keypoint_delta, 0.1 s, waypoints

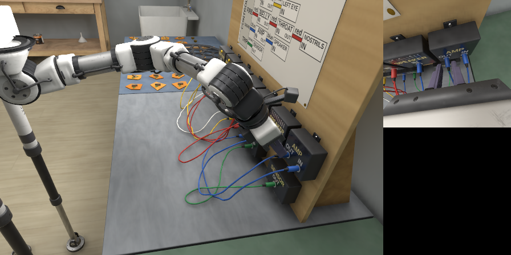R 225 377 459, 63 76 12, 19 0 -98, 22. Base. Camera 574, 3 58 81, 100 -5 0

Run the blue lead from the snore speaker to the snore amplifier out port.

R446474490500499509503499487 B500500500
